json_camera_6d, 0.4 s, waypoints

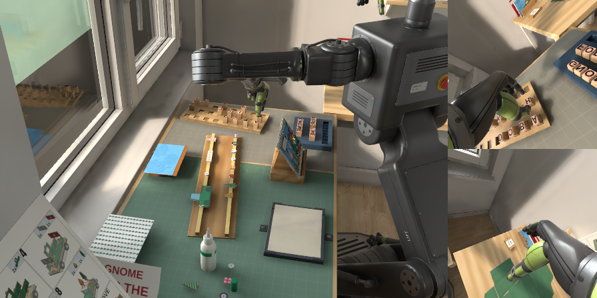R 513 -497 1666, -1 84 54, -39 -50 77, 96, tips 15 -12 123, 21 106 124, 4 106 125, -13 107 122, -28 104 102. L 128 -135 1667, -1 83 55, -33 52 -79, 16, tips 15 -25 124, 15 -69 126, 6 -43 74, -10 -40 66, -21 -39 59. Base. Camera 853, 1 -84 -55
{"right": {"position": [0.513, -0.497, 1.666], "rotation": [-0.921, 0.207, -0.331, -0.390, -0.504, 0.771], "gripper": 0.096, "thumb": [0.015, -0.012, 0.123], "index": [0.021, 0.106, 0.124], "middle": [0.004, 0.106, 0.125], "ring": [-0.013, 0.107, 0.122], "little": [-0.028, 0.104, 0.102]}, "left": {"position": [0.128, -0.135, 1.667], "rotation": [0.944, 0.189, -0.272, -0.331, 0.518, -0.789], "gripper": 0.016, "thumb": [0.015, -0.025, 0.124], "index": [0.015, -0.069, 0.126], "middle": [0.006, -0.043, 0.074], "ring": [-0.010, -0.040, 0.066], "little": [-0.021, -0.039, 0.059]}, "base": [0.000, 0.000, 0.000]}

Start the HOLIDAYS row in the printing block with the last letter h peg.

{"right": {"position": [0.513, -0.497, 1.666], "rotation": [-0.921, 0.206, -0.331, -0.390, -0.504, 0.770], "gripper": 0.096, "thumb": [0.015, -0.012, 0.123], "index": [0.021, 0.106, 0.124], "middle": [0.004, 0.106, 0.125], "ring": [-0.013, 0.107, 0.122], "little": [-0.028, 0.104, 0.102]}, "left": {"position": [0.128, -0.118, 1.677], "rotation": [0.942, 0.190, -0.276, -0.335, 0.516, -0.788], "gripper": 0.008, "thumb": [0.015, -0.030, 0.124], "index": [0.015, -0.062, 0.125], "middle": [0.006, -0.043, 0.074], "ring": [-0.010, -0.040, 0.066], "little": [-0.022, -0.039, 0.060]}, "base": [0.000, 0.000, 0.000]}
